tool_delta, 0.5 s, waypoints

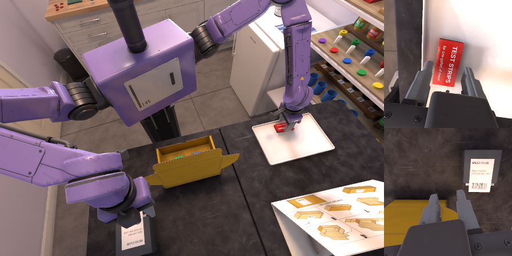R -151 465 43, 7 98 -16, -92 0 -40, 28. L 378 712 433, 17 98 3, 15 1 -99, 46. Base. Camera 760, -6 85 52, 100 7 0

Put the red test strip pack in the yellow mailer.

R500500500 L499499527500500500484 B500500500
